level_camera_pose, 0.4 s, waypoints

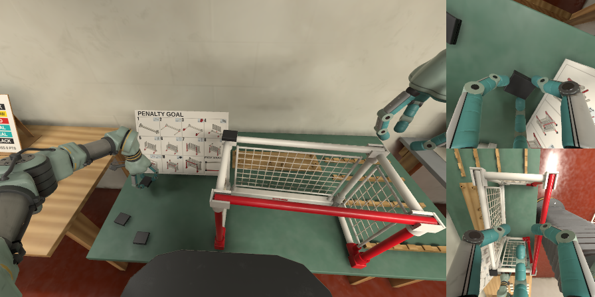R 349 232 278, 0 100 0, -57 0 -82, 41, tips 0 -29 147, 25 15 147, -25 14 146. L -337 660 480, 0 100 0, -71 0 70, 43, tips 0 30 146, 26 -15 146, -25 -15 147. Base. Head 3 44. Camera 715, 0 70 72, 100 0 0
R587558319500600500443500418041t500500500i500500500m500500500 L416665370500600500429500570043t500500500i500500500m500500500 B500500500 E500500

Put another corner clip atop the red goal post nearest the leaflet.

L445643346501600499467501594029t500487496i484509494m516511492
